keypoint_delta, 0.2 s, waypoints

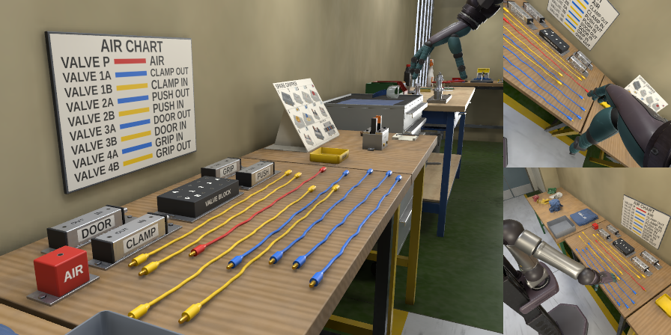R 487 52 1190, 0 100 0, -93 0 38, 96, tips 15 -12 123, 21 106 124, 4 106 125, -13 107 122, -28 104 102. Base. Camera 366, 0 24 97, 100 2 0

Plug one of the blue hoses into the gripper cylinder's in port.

R496501501501500501501500500 B582486479
